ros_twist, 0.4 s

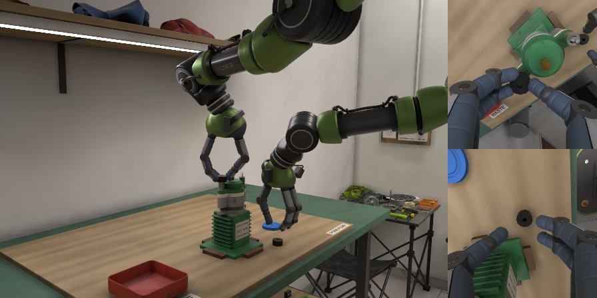R 571 -87 71, 0 0 -100, -99 13 0, 34, tips 0 -26 145, 12 25 146, -12 25 147. L 639 39 196, 4 5 -100, -74 -67 -6, 12, tips 0 15 143, 12 -13 145, -12 -16 146. Base. Camera 60 715 366, 64 -76 -12, -76 -65 0

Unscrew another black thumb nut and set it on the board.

right_twist: {linear: {x: 0.000, y: 0.000, z: 0.000}, angular: {x: 0.00, y: 0.00, z: 0.00}}
right_gripper: {position: 0.034}
right_thumb: {thumb_x: 0.000, thumb_y: 0.000, thumb_z: 0.000}
right_index: {index_x: 0.000, index_y: 0.000, index_z: 0.000}
right_middle: {middle_x: 0.000, middle_y: 0.000, middle_z: 0.000}
left_twist: {linear: {x: 0.000, y: 0.001, z: 0.002}, angular: {x: -0.08, y: 0.02, z: 2.04}}
left_gripper: {position: 0.000}
left_thumb: {thumb_x: 0.000, thumb_y: 0.000, thumb_z: 0.000}
left_index: {index_x: 0.000, index_y: 0.000, index_z: 0.000}
left_middle: {middle_x: 0.000, middle_y: 0.000, middle_z: 0.000}
cmd_vel: {linear: {x: 0.000, y: 0.000}, angular: {z: 0.000}}
